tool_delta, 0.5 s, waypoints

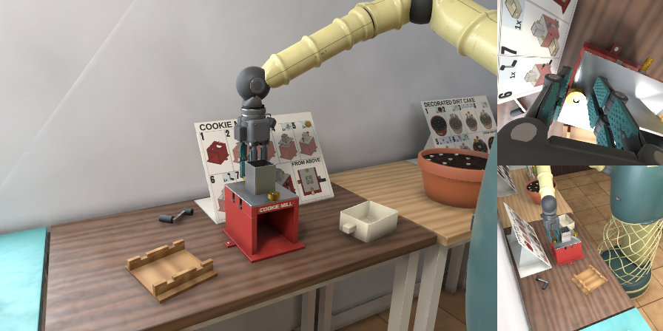R 10 311 922, 0 100 0, 51 0 -86, 35. Base. Camera 469, 0 30 95, 100 1 0

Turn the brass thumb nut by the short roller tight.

R498492500500500445496 B499500500
